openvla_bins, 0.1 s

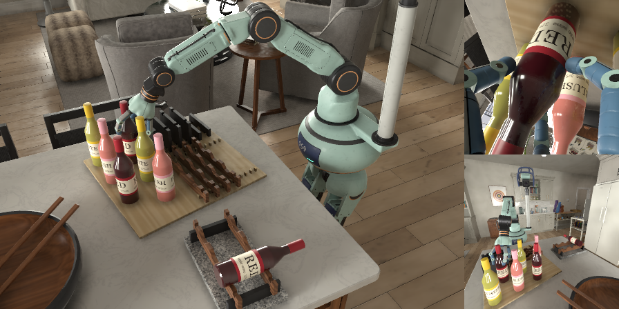R -351 -81 1471, -52 70 49, 18 65 -74, 64, tips 0 -42 147, 35 20 147, -33 19 147. Base. Camera 954, -2 -80 -60

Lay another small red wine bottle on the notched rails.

128 128 128 128 128 128 82 128 136 126 118 123 124 136 124 124 128 128 128
